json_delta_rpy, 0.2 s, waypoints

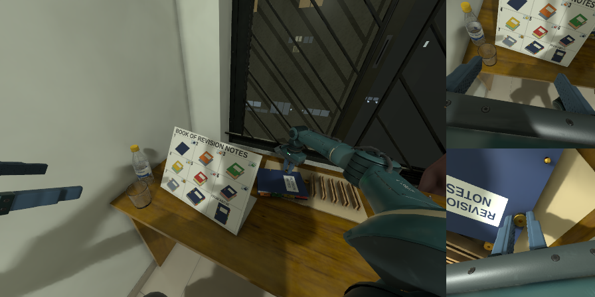R 517 -551 802, 0 0 -100, 100 7 0, 19. L 403 175 1113, 54 -56 -63, -75 -67 -5, 110. Base. Camera 112 -34 1306, 77 -32 -55, -38 -93 0

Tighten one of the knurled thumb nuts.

{"right": {"rotation": {"roll": -0.1, "pitch": 0.0, "yaw": 0.1}, "grip": 0.00}, "left": {"position": {"x": 0.0, "y": 0.0, "z": 0.1}}, "base": {"forward": 0.1, "left": 0.0, "turn_left": 0.0}}
